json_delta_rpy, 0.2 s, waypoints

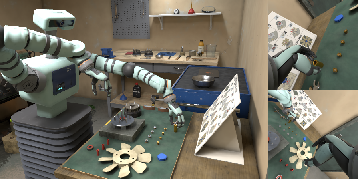R 428 -167 275, 0 0 -100, 100 0 0, 31, tips 12 9 104, 13 69 105, 5 37 62. L 688 76 52, 0 0 -100, -86 50 0, 30, tips 12 -18 104, 20 -61 105, 5 -60 105. Base. Camera 885 -912 583, -37 87 -32, 93 37 -4

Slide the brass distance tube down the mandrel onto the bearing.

{"right": {"position": {"x": -0.1, "y": -0.1, "z": 0.0}, "rotation": {"roll": 0.1, "pitch": 0.0, "yaw": 0.0}, "thumb": {"thumb_x": 0.1, "thumb_y": -0.2, "thumb_z": 0.0}, "index": {"index_x": 0.1, "index_y": -0.6, "index_z": 0.0}}, "left": {"position": {"x": 0.1, "y": 0.7, "z": -1.8}, "rotation": {"roll": 0.0, "pitch": -0.1, "yaw": 0.1}, "thumb": {"thumb_x": 0.2, "thumb_y": 0.2, "thumb_z": 0.0}, "index": {"index_x": 0.0, "index_y": -0.1, "index_z": 0.0}, "middle": {"middle_x": 0.0, "middle_y": -0.1, "middle_z": 0.0}}}
